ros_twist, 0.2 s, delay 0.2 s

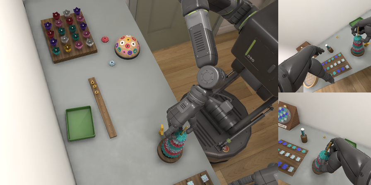R 573 65 185, 9 40 -91, 98 -20 1, 22, tips 16 21 106, 17 72 107, 6 44 68, -10 41 61, -21 40 55. L 534 277 293, -2 -8 -100, -98 20 0, 96, tips 15 12 123, 21 -106 124, 4 -106 125, -13 -107 122, -28 -104 102. Camera 901 168 978, -34 -34 -88, -82 56 9

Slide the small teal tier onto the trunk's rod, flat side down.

right_twist: {linear: {x: -0.001, y: -0.001, z: 0.014}, angular: {x: 0.00, y: 0.00, z: 0.00}}
right_gripper: {position: 0.024}
right_thumb: {thumb_x: 0.002, thumb_y: -0.013, thumb_z: 0.005}
right_index: {index_x: 0.000, index_y: 0.015, index_z: 0.001}
right_middle: {middle_x: 0.000, middle_y: 0.000, middle_z: 0.000}
right_ring: {ring_x: 0.000, ring_y: 0.000, ring_z: 0.000}
right_little: {little_x: 0.000, little_y: 0.000, little_z: 0.000}
left_twist: {linear: {x: 0.000, y: 0.000, z: 0.000}, angular: {x: 0.00, y: 0.00, z: 0.00}}
left_gripper: {position: 0.096}
left_thumb: {thumb_x: 0.000, thumb_y: 0.000, thumb_z: 0.000}
left_index: {index_x: 0.000, index_y: 0.000, index_z: 0.000}
left_middle: {middle_x: 0.000, middle_y: 0.000, middle_z: 0.000}
left_ring: {ring_x: 0.000, ring_y: 0.000, ring_z: 0.000}
left_little: {little_x: 0.000, little_y: 0.000, little_z: 0.000}
